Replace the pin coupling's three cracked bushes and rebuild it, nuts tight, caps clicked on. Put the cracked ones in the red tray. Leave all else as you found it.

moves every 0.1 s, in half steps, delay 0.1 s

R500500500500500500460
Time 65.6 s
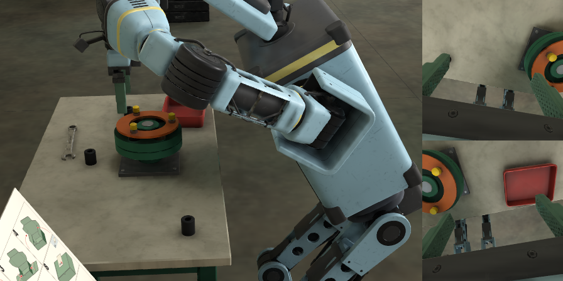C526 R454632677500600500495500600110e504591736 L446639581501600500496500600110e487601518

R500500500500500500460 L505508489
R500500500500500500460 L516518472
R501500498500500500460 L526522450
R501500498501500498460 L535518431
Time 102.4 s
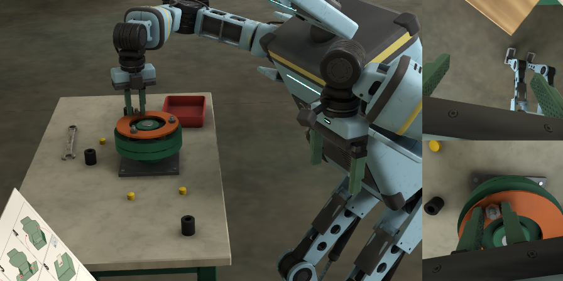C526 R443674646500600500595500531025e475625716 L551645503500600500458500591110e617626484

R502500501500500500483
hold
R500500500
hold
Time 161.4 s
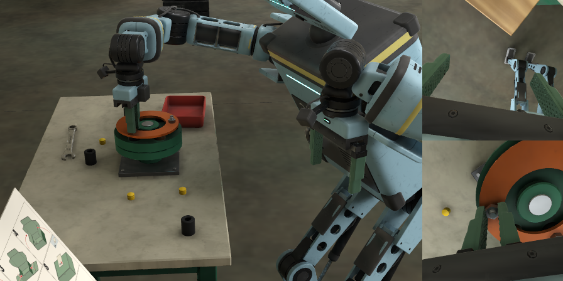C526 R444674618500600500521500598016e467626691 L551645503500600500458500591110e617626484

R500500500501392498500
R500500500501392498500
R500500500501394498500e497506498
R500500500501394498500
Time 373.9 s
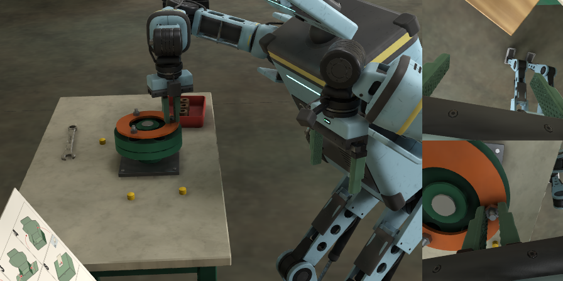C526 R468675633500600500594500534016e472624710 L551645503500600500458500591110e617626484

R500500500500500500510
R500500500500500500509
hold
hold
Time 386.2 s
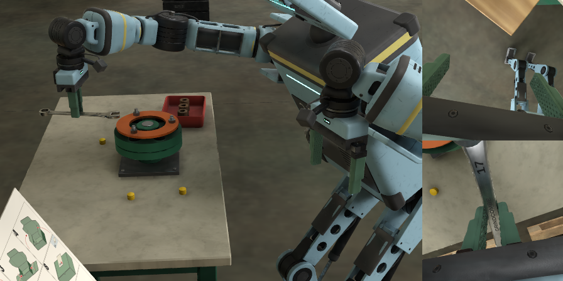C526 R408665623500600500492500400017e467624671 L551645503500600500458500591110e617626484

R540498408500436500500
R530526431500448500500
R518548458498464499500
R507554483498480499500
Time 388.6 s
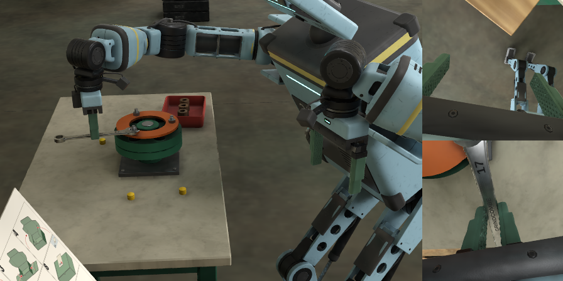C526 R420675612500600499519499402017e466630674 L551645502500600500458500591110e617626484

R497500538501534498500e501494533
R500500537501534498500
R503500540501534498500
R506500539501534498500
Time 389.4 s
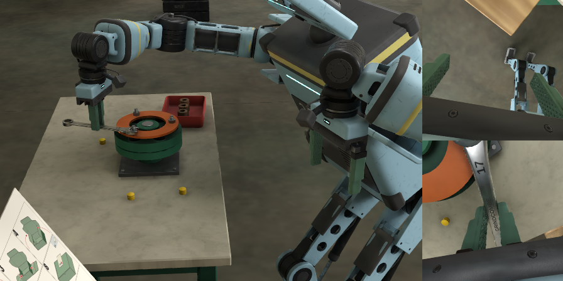C526 R420675625499600499467499406017e466630687 L551645502500600500458500591110e617625484

R517502535501532498500e504494532
R514502525502518497500
R509500514502506497500
hold
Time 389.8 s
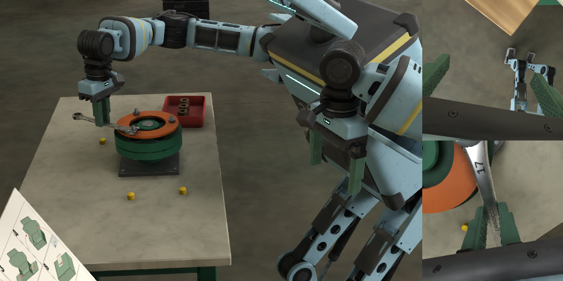C526 R422675630499600499447498415017e467629694 L551645502500600500458500591110e617625484

R506500509
hold
R504500508
R504500505502496497500
R498500499502492497500
R493500493501486498500
R486500495
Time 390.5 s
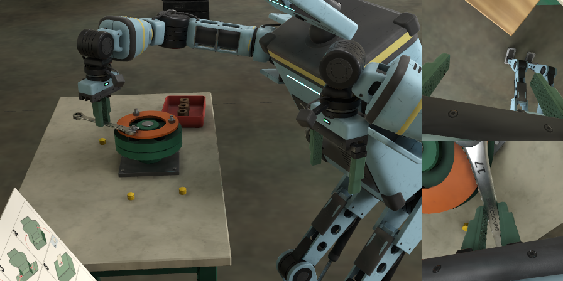C526 R422675630500600499448499415017e467629693 L551645502500600500458500591110e617625484

R480500503
R475500507
R470498503500494500500
R471496479500472500500
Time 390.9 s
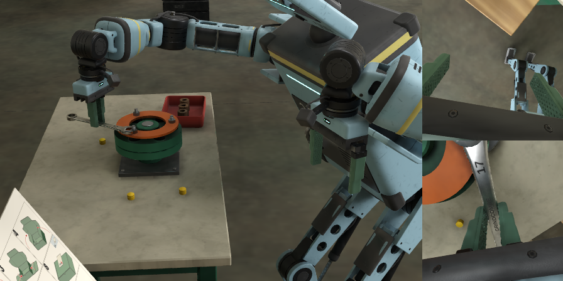C526 R418675630500600499452499412017e466630690 L551645503500600500458500591110e617625484

R475496450500450500500
R485498432502440501500
R494498429502438501500
R503498431499438502500
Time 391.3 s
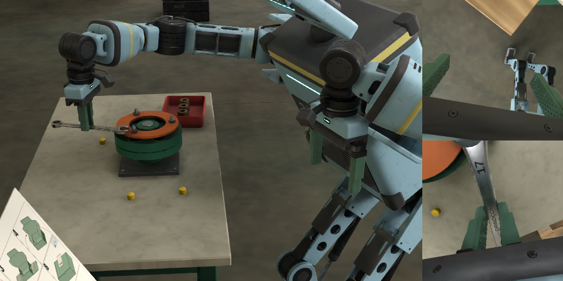C526 R413674622501600500481500402017e466630677 L551645503500600500458500591110e617625484

R509500433499438502500
R517500436500438500500e511494441
R525498434500438500500e512492447
R533498440500438500500e510498463
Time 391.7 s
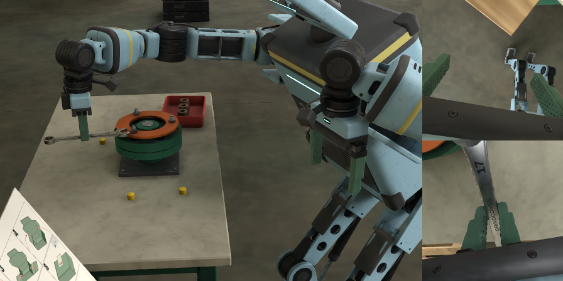C526 R415675607500600500527500404017e467629662 L551645503500600500458500591110e617625484

R536498450498444499500e508496476
R528500476498464499500e499502494
R516496499e495500516
R511504513e492502521
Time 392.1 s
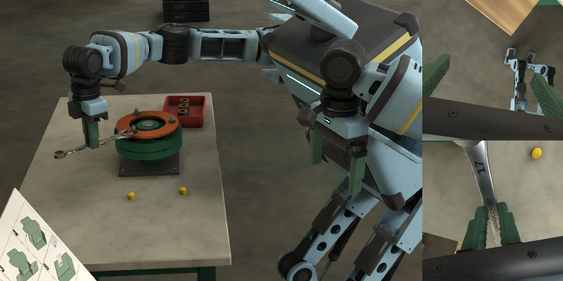C526 R421674597500600500561500421017e469629657 L551645502500600500458500591110e617625484

R505498514500502500500
R500498517500510500500
R493498520500518500500
R495500516501514498500
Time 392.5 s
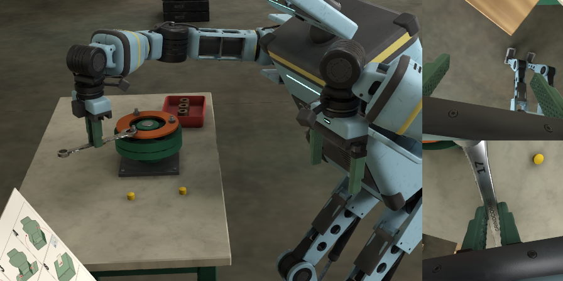C526 R422674600500600499559499419017e467629662 L551645502500600500458500591110e617625484

hold
hold
hold
R505500506
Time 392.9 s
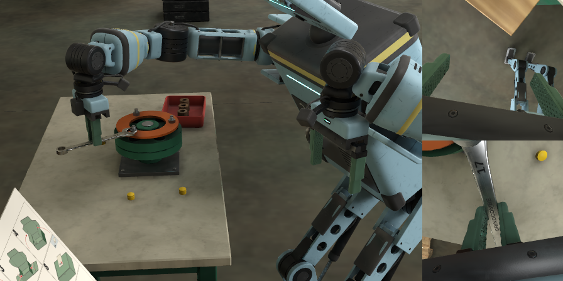C526 R422675602501600500554499416017e467629663 L551645503500600500458500591110e617625484

R508500513502502501500
R508500513
R506500512500502500500
R493500520500516500500
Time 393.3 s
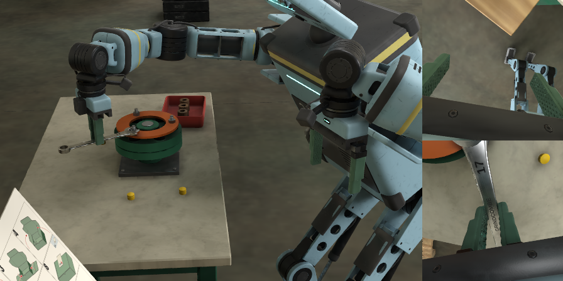C526 R423675604500600500553500415017e467629666 L551645503500600500458500591110e617625484

R482500532500530500500
R483500537500536500500
R482500542502540501500
R486500544502540501500
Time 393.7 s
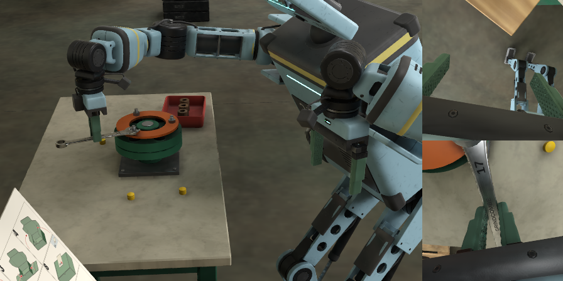C526 R421675609500600499534499406017e466630670 L551645502500600500458500591110e617626484

R489500546502542501500e497496535
R492500546502540501500e501490540
R495500548503540500500e500494537
R499500549503540500500
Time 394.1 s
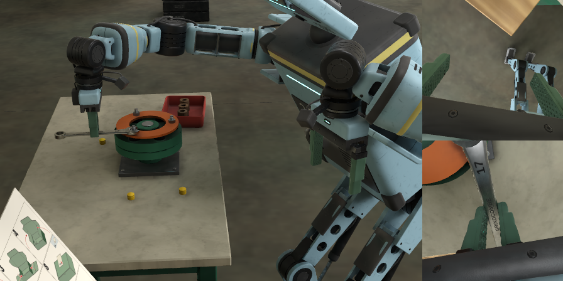C526 R419675616500600499506499400017e466629677 L551645502500600500458500591110e617625484

R501500550503540500500
R505500551503540500500
R510500551504542498500
R514500549504542498500
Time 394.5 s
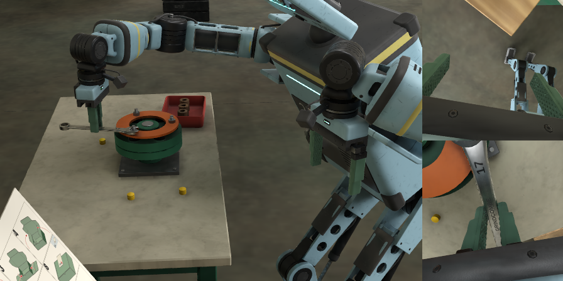C526 R420675623499600498477498403017e466629684 L551646502500600500458500591110e618625484

R516500549504540498500
R520500547502540497500
R523500546502538497500
R519500536505526496500e506494526
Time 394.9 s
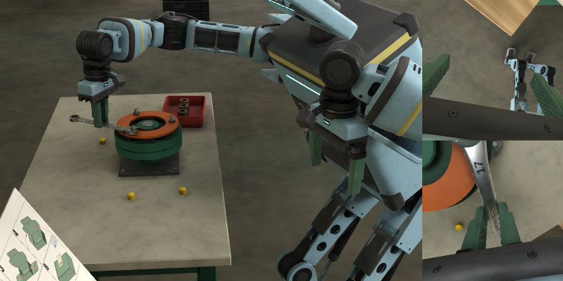C526 R422675629498600498451497413017e467630692 L551646502500600500458500591110e617625484

R512500524505510496500
hold
hold
R517500527505516496500
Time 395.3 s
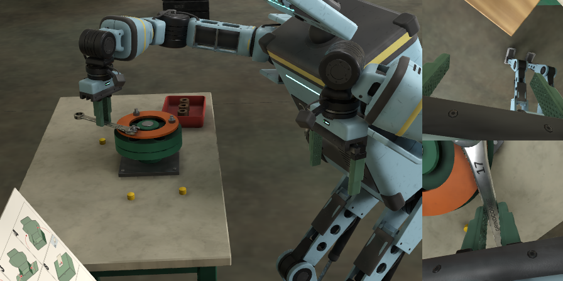C526 R423675631498600497445497417017e467630696 L551646502500600500458500591110e617625484

R526500536505528496500
R526500536506526495500
hold
hold
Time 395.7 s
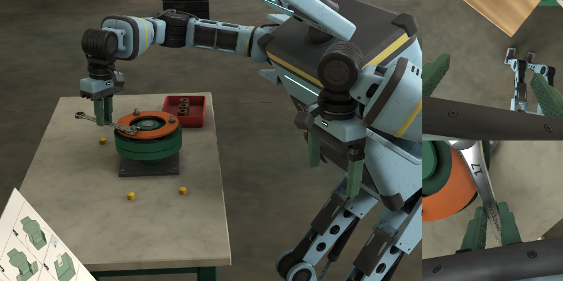C526 R423675631496600496438494422018e468630698 L550646501501600500458500591110e618625484

R513500519509498491500
R503500507510484493500
R497500500507482493500
R492500497505484496500
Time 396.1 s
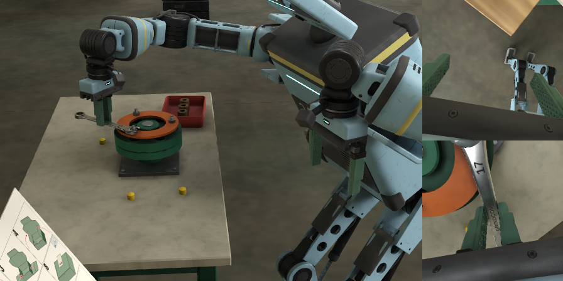C526 R423675631498600498444497417017e467630696 L551645502500600500458500591110e617625484

R486500499
R478500506503494500500
R474496508
R474486508
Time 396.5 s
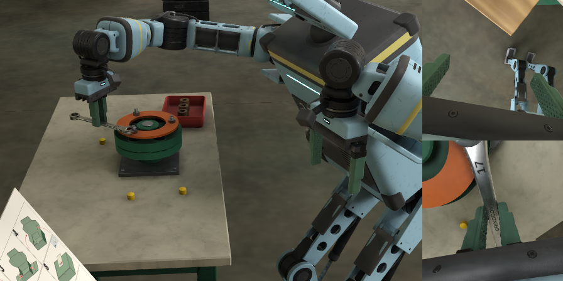C526 R419675631500600499448499414017e467630692 L551645503500600500458500591110e617625484

R484468505
R495452506
R501444526500504500500e506468512
R501444553500508500500
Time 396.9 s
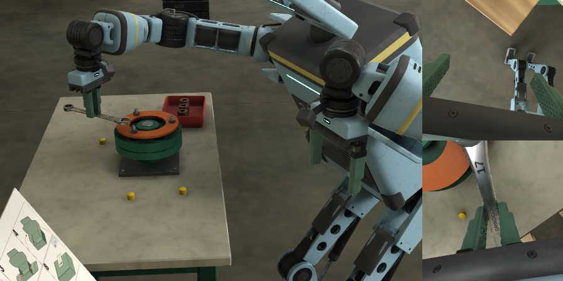C526 R417667633500600500449500414017e467628689 L551645503500600500458500591110e617625484

R501460580500512500500
R500482599500512500500
R500504606501514498500
R501518597501512498500
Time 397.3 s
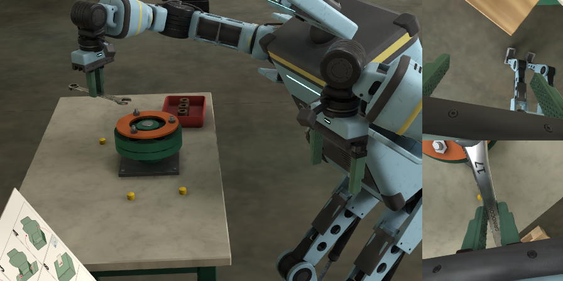C526 R417661651499600500442499419017e469624701 L551645503500600500458500591110e617626484

R501538570500510500500e518518557
R501554543500506500500e516522543
R500554520500504500500e505520521
R501544506e502516511
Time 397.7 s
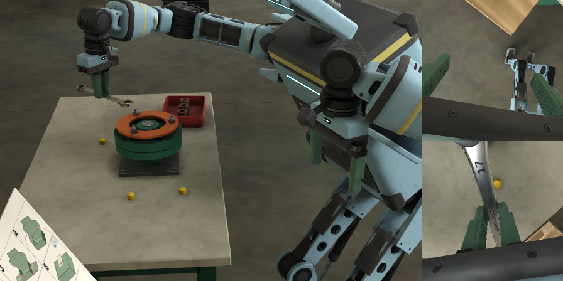C526 R417670664500600500437500423017e473629714 L551645503500600500458500591110e617626484

R507524497
R512506494
R513500492
R514498495
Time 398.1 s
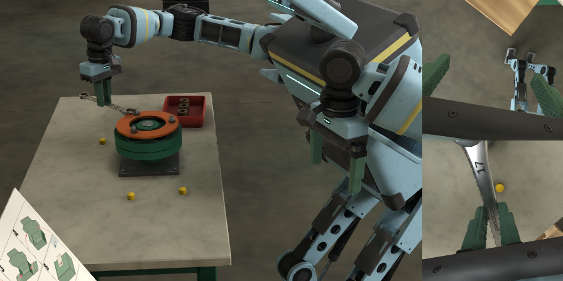C526 R419674664499600500436500423017e474631716 L551645503500600500458500591110e617625484

R516500505498510499500
R519498511498518499500
R513498509501514498500
hold
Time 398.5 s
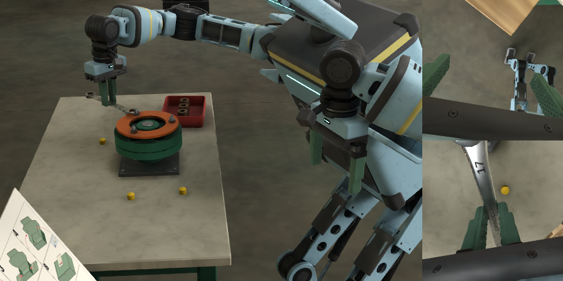C526 R422674664500600499430499429017e475631719 L551645503500600500458500591110e617626484

hold
R500500500
hold
R507500497
R515502493500502500500
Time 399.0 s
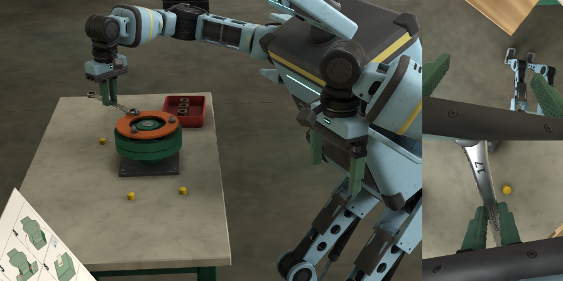C526 R422674665500600500429500429017e475631719 L551645503500600500458500591110e617626484

R514502495
R511500498500502500500
R516500509500516500500
R526500519500530500500
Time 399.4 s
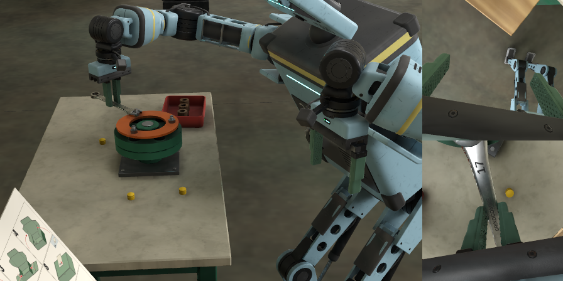C526 R425675664500600500427500432017e476632720 L551645503500600500458500591110e617626484

R534498525501538498500
R537498524501540498500
R539498521501540498500e517498527
R539498518502538497500e518498526
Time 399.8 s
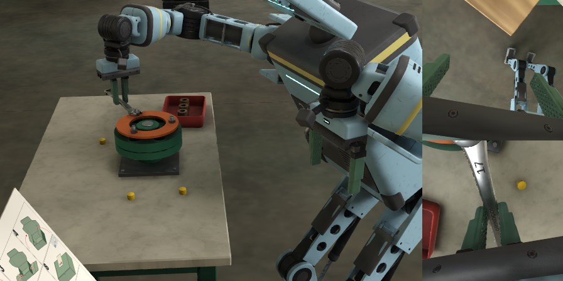C526 R430675668499600499411499454017e480633726 L551645502500600500458500591110e617626484

R541498515502538497500e519500521
R543498512500540497500e519502521
R545498510500540497500e518502523
R547498507501540496500e514502518
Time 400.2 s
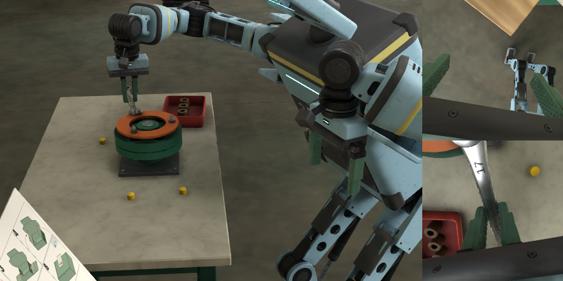C526 R437675671499600499402498481017e483633731 L551646503500600500458500591110e617625484

R546496504501540496500e514502518
R549498501501540496500e514498515
R548498498501540496500e511500513
R549498494501540496500
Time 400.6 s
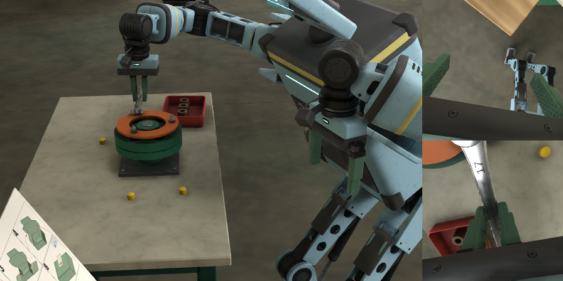C526 R444675671498600500400499509017e486633735 L551645503500600500458500591110e617625484

R549498491500540497500
R549498486500542497500
R549498484499542494500
R547498480499542494500
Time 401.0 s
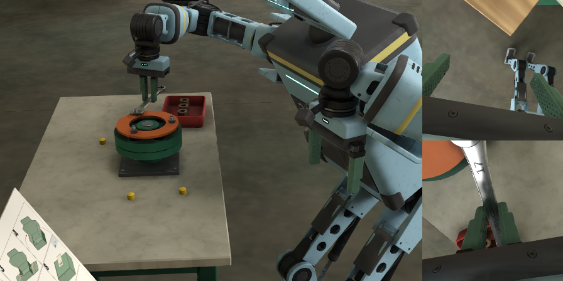C526 R451675670498600500407498537017e488633736 L551645503500600500458500591110e617625484

R548498475499542494500
R546498471499542494500
R545498468498542496500
R542496466498542496500
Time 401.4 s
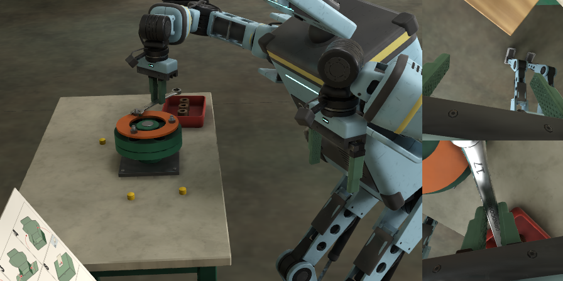C526 R457675667498600500421498561017e488633736 L551645503500600500458500591110e617625484

R540496462498542496500e489486485
R538496458496544495500
R536496454496544495500
R532496452496544495500
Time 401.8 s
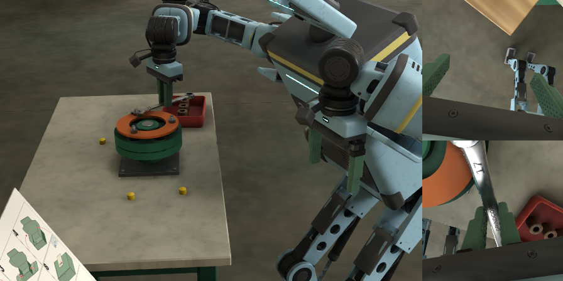C526 R462675662498600501441498581017e486631734 L551645503500600500458500591110e617625484

R529496450495544496500
R525496449495542496500
R519496457495530496500
hold
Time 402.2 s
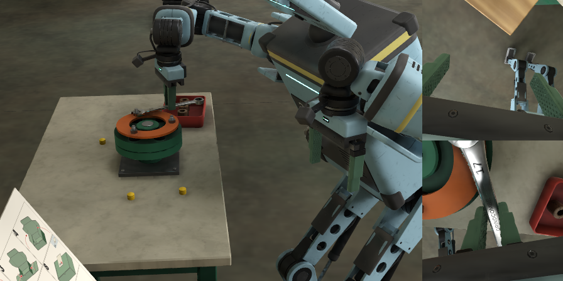C526 R466675657498600502464497593017e483630730 L551645503500600500458500591110e617625484

hold
hold
R512496467494514495500
R513496462492522497500
R511498464494518498500
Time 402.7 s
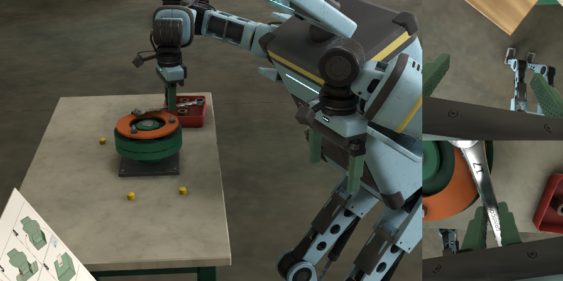C526 R466675656499600502468497595017e482630728 L551645504500600500458500591110e617625484

hold
hold
R510496465492516497500
R511496458492522497500
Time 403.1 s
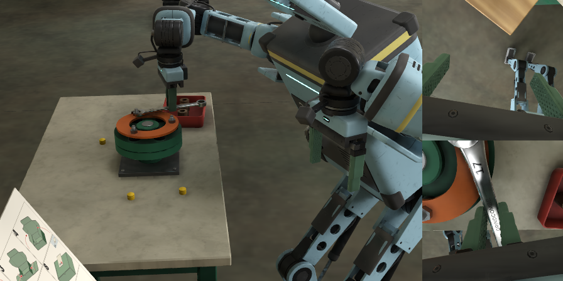C526 R467675655499600503472497596017e481630727 L551645504500600500458500591110e617625484

R510496463492518497500
hold
hold
R507496463492518497500
